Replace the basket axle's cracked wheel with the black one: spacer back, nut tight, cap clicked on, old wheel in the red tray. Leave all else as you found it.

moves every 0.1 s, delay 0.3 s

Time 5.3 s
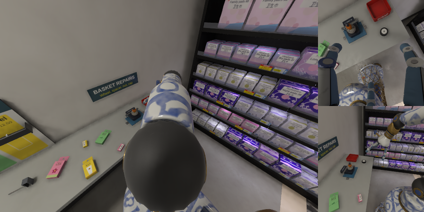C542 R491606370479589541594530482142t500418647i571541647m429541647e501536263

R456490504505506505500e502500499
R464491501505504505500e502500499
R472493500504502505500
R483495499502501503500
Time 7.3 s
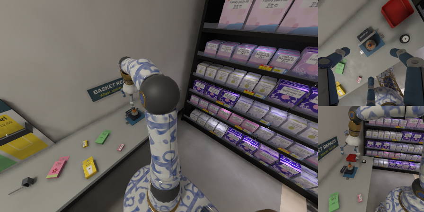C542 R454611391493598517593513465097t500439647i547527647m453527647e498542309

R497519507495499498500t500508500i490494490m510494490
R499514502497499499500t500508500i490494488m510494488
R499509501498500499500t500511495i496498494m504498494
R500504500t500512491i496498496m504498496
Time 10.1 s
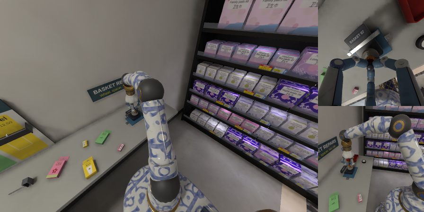C542 R451642397500600500594500465012t500485633i512507634m488507634e491555330

Rt500513491i481489483m519489483
Ri482489484m518489484
Ri483489485m517489485
hold
hold
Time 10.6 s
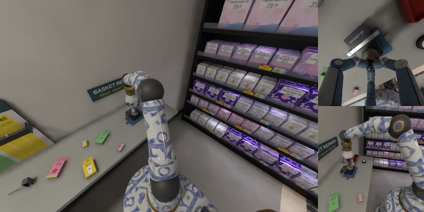C542 R451642397500600500594500465008t500486632i509506632m491506632e491555330

R499496501m517490486
R499495501
R499493500
R499491500
R499490500
R500494500
R500497500
R500497500
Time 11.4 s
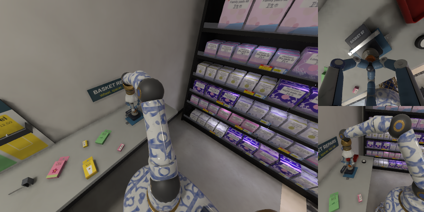C542 R451640397500600500594500465008t500486632i509506632m491506632e491555329

hold
hold
hold
R501492499t500509494i486491489m513490489
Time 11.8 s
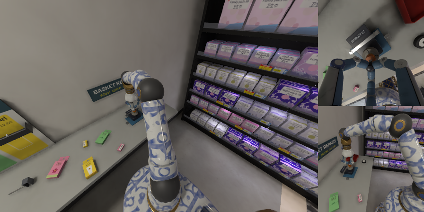C542 R451639397500600500594500465008t500486632i509506632m491506632e491554329

R503485497t500507495i489493492m511492491
R507486494500497500500t500506496i491494493m509493493
R511493490500494500500t500506496i492495494m508495494
R519501482500490500500t500505497i493495495m507495495e516487485
R527506475499486500500i494496496m507496495
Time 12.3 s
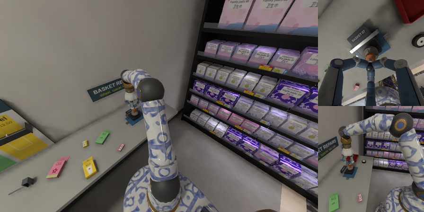C542 R452635397500600500594500465009t500485632i509505632m490505632e492553327

R531509471499484500500
R530512471500483500500t500505497i494497496m506496496
R526515475500483499500
R522518480500484499500t500504498i495497497
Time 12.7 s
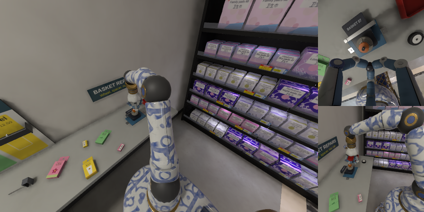C542 R461636388500600500598500481009t500484632i510505633m490505633e499546318

R515523486499487500500m505497496
R510528491499489500500
R505537496500488499500
R502542499500487500500
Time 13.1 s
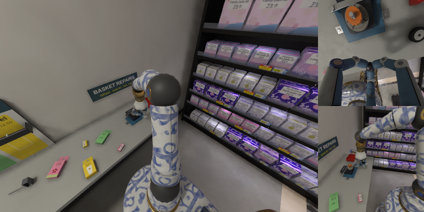C542 R471643378500600501600500505010t500484632i510505633m490505633e503543312

R500538500500491500500e503512522
R500529501
R500520500
R500512500
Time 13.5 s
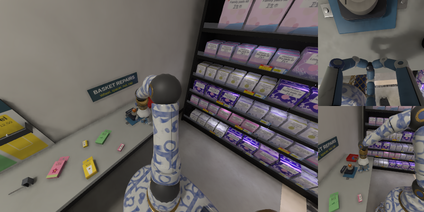C542 R473659376500600500597500523010t500484632i510505633m490505633e503547319

R500505500
hold
hold
R500500500
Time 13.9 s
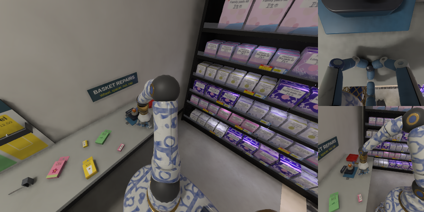C542 R473666377500600500597500524010t500484632i510505632m490505632e503549323

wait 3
R500500500
hold
hold
Rm505497498
Rt500503498i497497498m503498498
R500501500500499500500t500501500i499499500m501499500
R500502500500497500500t500499500i501500500m499500500
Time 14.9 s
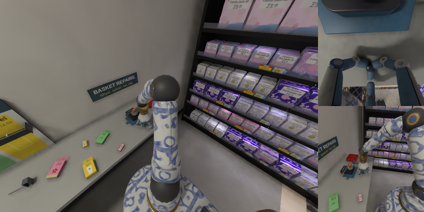C542 R473666377500600500597500524010t500484632i510505632m490505632e503549322

R500502500500496500500t500499500i501501500m499501500
R500502500500497500500t500498500i502501500m498501500
R500501500499497500500t500497500i503502500m498502500
R500497499499497500500t500493501i508505501m492505501
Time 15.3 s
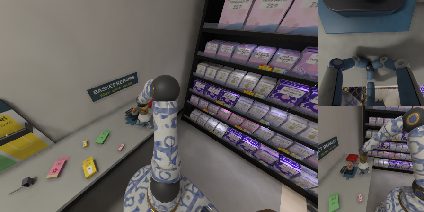C542 R473666377500600501596500527011t500483632i511506632m489505632e503549323

R500486499500499500500t500487502i514508501m487509501
R500473499500503500500t500491501i511507501m489507501
R500460500500509500500t500497500i506503500m495504500
R499455501500514500500t500502500i501501500m499501500
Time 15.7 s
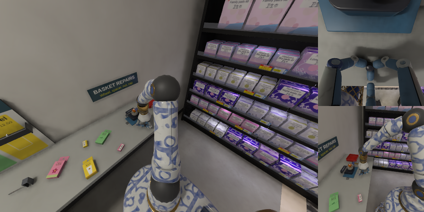C542 R473665376500600500595500531023t500478632i516509632m484508632e504548321

R497457502500516500500t500502500
R494464505500515500500
R490473509499515500500
R487480512499515500500
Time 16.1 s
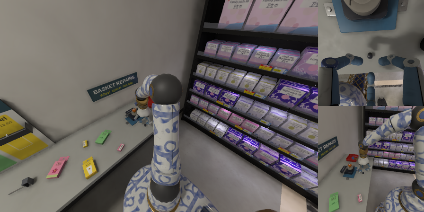C542 R473648377500600501599500516038t500473633i524514633m477514632e503543312

R484486515500517500500
R482490517500517500500e495508515
R480493519500517500500
R479495521500518501500
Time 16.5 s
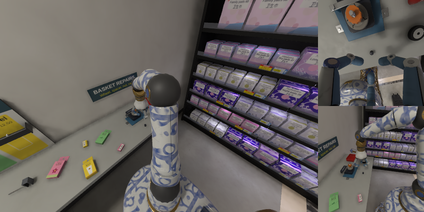C542 R468637381500600500600500494038t500473633i523514633m477514632e500543313

R477495521500518501500
R477496521501517500500
R481498518501514500500
R485501513500512500500
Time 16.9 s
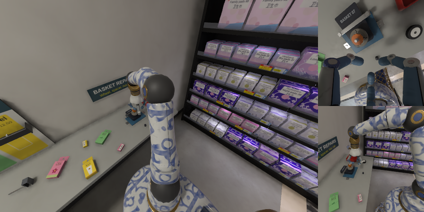C542 R459634389500600500595500467038t500473633i523514633m477514632e496548321

R490507509500510501500
R494514506501508501500
R497521503501506500500
R499524501500505500500
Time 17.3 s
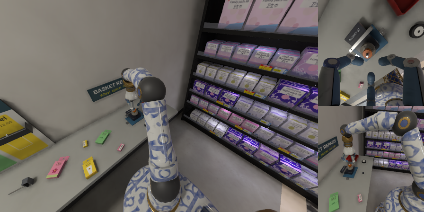C542 R452634396500600499586500449038t500473633i523514633m477514632e491553327

R500521501500504500500
R500514500500503500500
R500506500
R500502500
